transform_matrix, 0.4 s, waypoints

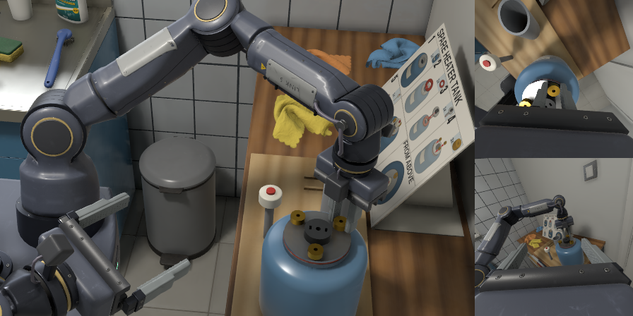R 299 -137 1173, 63 77 -14, 74 -64 -21, 110. L 566 105 980, 0 0 -100, 75 -66 0, 25. Base. Camera 448 -664 1773, -6 75 -66, 100 10 2
right matrix: 0.251 0.737 0.627 0.299 -0.030 -0.642 0.766 -0.137 0.967 -0.211 -0.139 1.173; gripper: 0.110
left matrix: 0.661 0.750 -0.002 0.566 0.750 -0.661 0.000 0.105 -0.001 -0.002 -1.000 0.980; gripper: 0.025
base: 0.000 0.000 0.000

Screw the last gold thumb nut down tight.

right matrix: 0.250 0.737 0.628 0.299 -0.030 -0.642 0.766 -0.138 0.968 -0.211 -0.138 1.173
left matrix: 0.998 -0.069 -0.002 0.567 -0.069 -0.998 0.002 0.101 -0.002 -0.002 -1.000 0.979; gripper: 0.020
